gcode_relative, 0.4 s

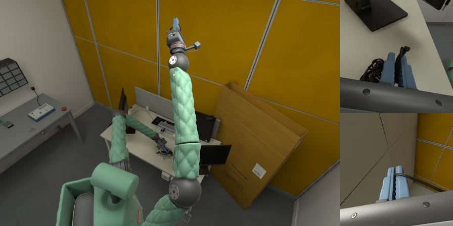R 459 420 1485, 15 84 52, 49 40 -78, 2. L 513 685 103, 51 -69 -52, -84 -54 -11, 8. Camera 199 -455 1793, 20 69 -69, 97 -25 3

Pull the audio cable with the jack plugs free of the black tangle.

T1 G91 G1 X0.0 Y26.3 Z-8.3 A0.0 B0.0 C0.0 S0.0
T2 G91 G1 X-10.6 Y48.8 Z-5.1 A2.4 B-1.3 C12.7 S6.1
